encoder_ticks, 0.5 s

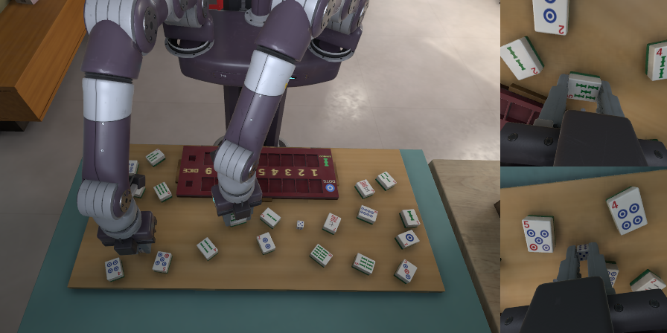R joints 8 56 9 69 0 46 -12, 567 -257 42, 0 0 -100, 9 -100 0, 15. L joints -29 55 5 78 0 41 48, 492 -52 43, 1 0 -100, 32 -95 0, 39. Torso joints 643. Base. Camera 800 -38 710, -56 2 -83, -1 100 3
2134,2687,2147,2834,2044,2570,1907,15,1716,2673,2107,2938,2048,2515,2591,39,643,0,0,2048

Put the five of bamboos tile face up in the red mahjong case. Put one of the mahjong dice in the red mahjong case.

2118,2510,2199,3016,2044,2512,1718,0,1707,2539,2132,3065,2049,2498,2336,29,643,0,0,2048
